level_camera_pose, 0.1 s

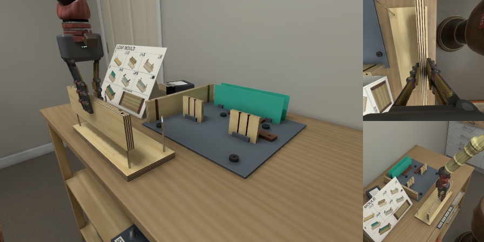R -249 181 541, 1 100 0, -73 1 -69, 18. Base. Camera 325, -1 40 92, 100 1 0
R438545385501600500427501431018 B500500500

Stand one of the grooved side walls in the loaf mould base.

R438554385501600500427501431000
